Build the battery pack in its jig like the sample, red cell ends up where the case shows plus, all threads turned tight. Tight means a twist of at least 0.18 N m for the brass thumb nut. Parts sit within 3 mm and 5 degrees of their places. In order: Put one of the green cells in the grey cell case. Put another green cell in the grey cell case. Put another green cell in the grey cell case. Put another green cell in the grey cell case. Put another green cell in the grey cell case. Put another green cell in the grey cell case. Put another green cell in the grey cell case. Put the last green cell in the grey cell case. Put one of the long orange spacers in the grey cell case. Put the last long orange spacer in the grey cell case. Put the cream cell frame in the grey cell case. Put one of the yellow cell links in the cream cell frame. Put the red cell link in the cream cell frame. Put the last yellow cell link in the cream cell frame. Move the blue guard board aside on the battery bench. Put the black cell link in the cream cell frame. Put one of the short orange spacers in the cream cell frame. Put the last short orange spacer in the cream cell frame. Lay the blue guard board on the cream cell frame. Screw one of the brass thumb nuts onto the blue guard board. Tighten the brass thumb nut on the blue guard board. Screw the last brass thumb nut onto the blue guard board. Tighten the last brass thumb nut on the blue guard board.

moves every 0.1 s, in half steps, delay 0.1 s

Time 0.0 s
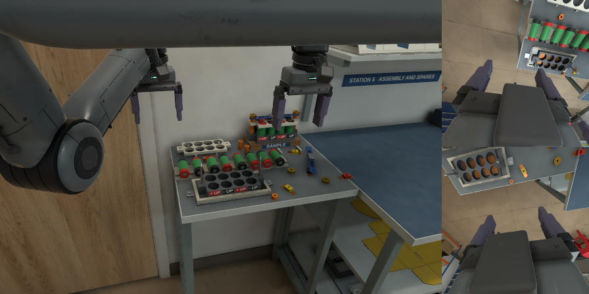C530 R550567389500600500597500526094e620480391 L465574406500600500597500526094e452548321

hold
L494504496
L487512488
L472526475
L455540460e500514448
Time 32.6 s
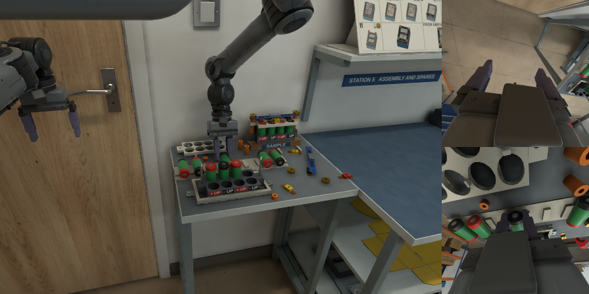C530 R509621440505597477596501526031e546505419 L395589407500600500595500532094e402552318

R518440483536482518500e628456454
R522432478541478522500
R523426475546474524500
R520428472549472526500
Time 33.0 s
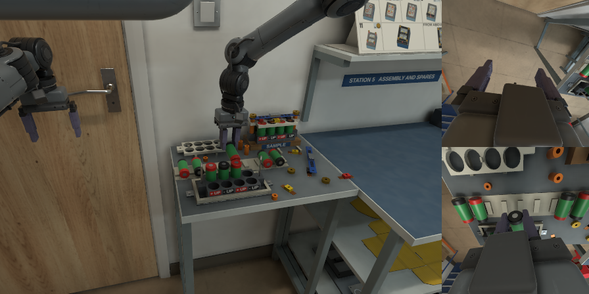C530 R514606436491599509590504543031e575493405 L395589407500600500595500532094e402553318

R519438468548472528500
R516452467547474533500
R518464466546474535500
R519478468544474538500
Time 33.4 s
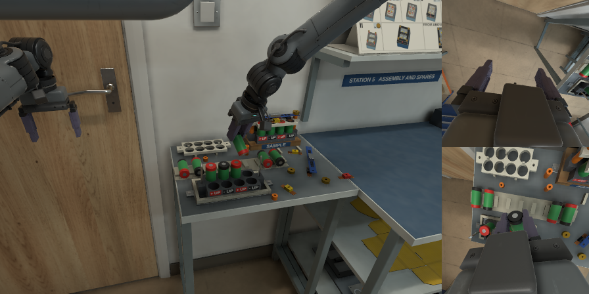C530 R518595429465586538579505561031e593481385 L395589407500600500595500532094e402553318

R519490468545474540500
R521504468543472540500
R521516463541472541500
R521522461539472542500
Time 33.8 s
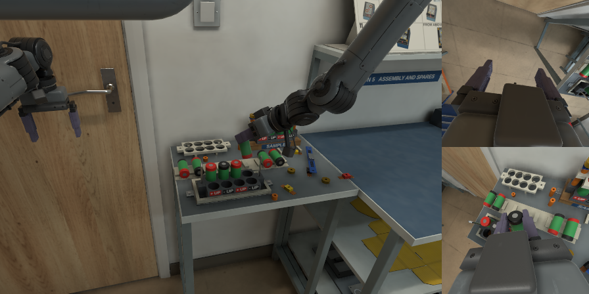C530 R523595422434555551563504577031e594486381 L395589407500600500595500532094e402553318

R519524462537474540500
R512524468527482529500
R504526482514490516500
R501520496
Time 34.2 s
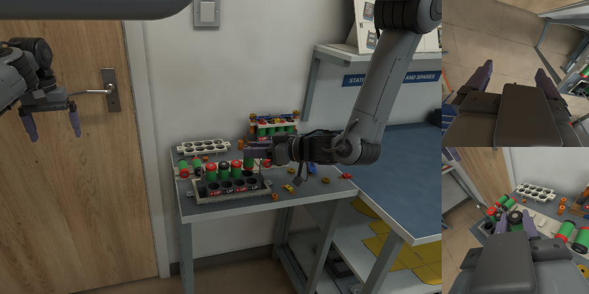C530 R526601415417528548550500586031e586506380 L395589406500600500595500532094e402553318

R500510500
hold
hold
hold
R501508502
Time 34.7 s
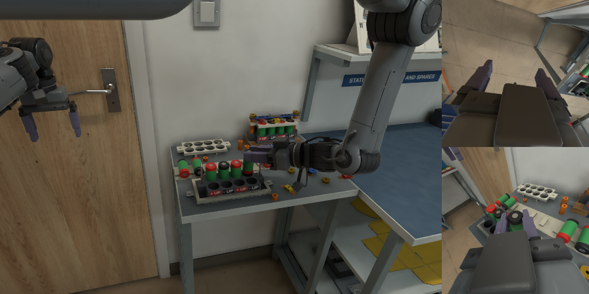C530 R526602415417528548550500586031e586508380 L395589407500600500595500532094e402553318

R501518502
R500526500
R500530500
R500528500
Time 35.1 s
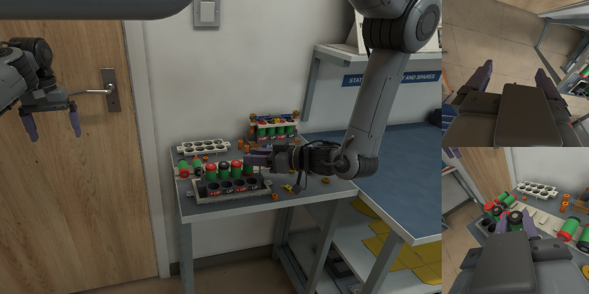C530 R526607416417528548550500586031e583513379 L395589407500600500595500532094e402553318

R500524500
R500514500
hold
R500502500500500500500
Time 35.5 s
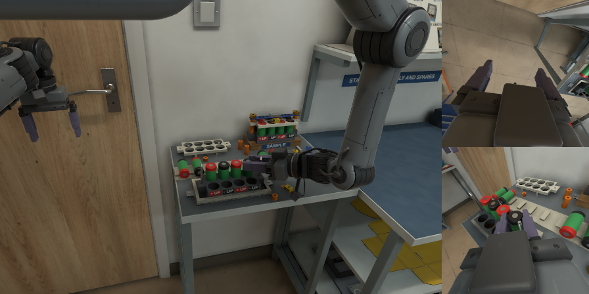C530 R526611416417528548550500586031e581517377 L395589407500600500595500532094e402552318

hold
hold
R500502500500500500510
R500502500500500500506
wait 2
R500500500
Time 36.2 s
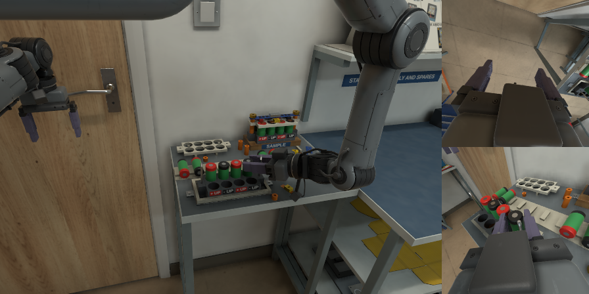C530 R526611416417527548550501586040e580517377 L395589407500600500595500532094e402553318

hold
R500500500
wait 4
R507488496
R515474493499500498500
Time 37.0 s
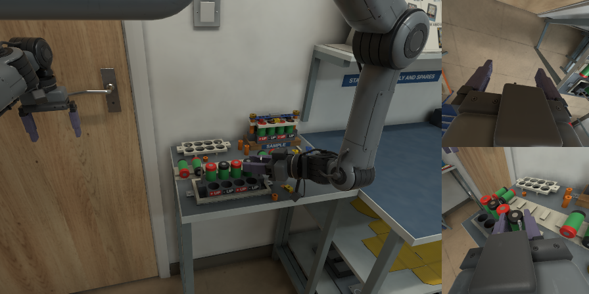C530 R526610415417527548550500586037e581516377 L395589407500600500595500532094e402553318

R517466494496502495500
R509466497493506492500
R490474508485512482500
R472486518476518472500
